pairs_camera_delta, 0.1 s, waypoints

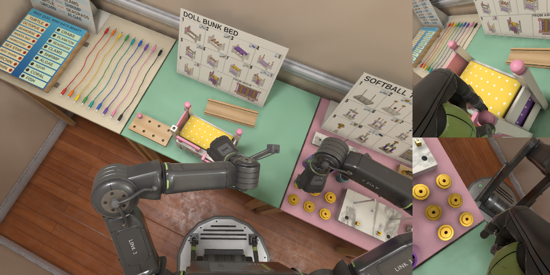R 333 120 879, 1 -12 99, -1 99 12, 40, tips 15 9 124, 15 85 126, 6 44 74, -10 40 66, -21 39 60. L 63 54 853, 5 31 95, 51 81 -29, 7, tips 16 -31 124, 16 -60 126, 7 -45 63, -10 -43 56, -22 -42 51. Base. Camera 1829, -1 -31 -95

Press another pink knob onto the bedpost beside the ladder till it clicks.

R: position x=+0 y=+1 z=-1 rotation rx=-0.1 ry=+0.3 rz=-0.8 grip=+1 thumb thumb_x=+0 thumb_y=+0 thumb_z=+0 index index_x=+0 index_y=+0 index_z=+0 middle middle_x=+0 middle_y=+0 middle_z=+0 ring ring_x=+0 ring_y=+0 ring_z=-1 little little_x=+0 little_y=+0 little_z=+0 | L: position x=+0 y=+6 z=+13 rotation rx=-0.3 ry=-0.1 rz=+0.0 grip=-7 thumb thumb_x=+4 thumb_y=-32 thumb_z=-14 index index_x=+6 index_y=+32 index_z=-16 middle middle_x=+0 middle_y=+0 middle_z=+0 ring ring_x=+0 ring_y=+0 ring_z=+0 little little_x=+0 little_y=+0 little_z=+0 | base forward=+0 left=-1 turn_left=+0.0
